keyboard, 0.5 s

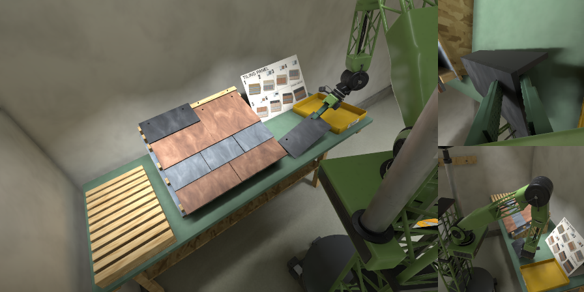R 390 666 894, -66 75 -8, 50 51 70, 26. Camera 712, -10 65 75, 99 15 0

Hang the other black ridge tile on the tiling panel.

> a50 r81 s32 k3 q10 l5 x17
